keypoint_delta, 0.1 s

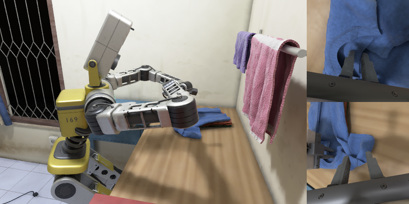R 168 430 942, 44 81 39, 32 26 -91, 33. L 169 542 1111, -5 100 0, 98 5 17, 16. Base. Camera 563, 0 36 93, 100 -1 0

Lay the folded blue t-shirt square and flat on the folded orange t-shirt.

R500500500 L497499499495500499504500501 B500500500
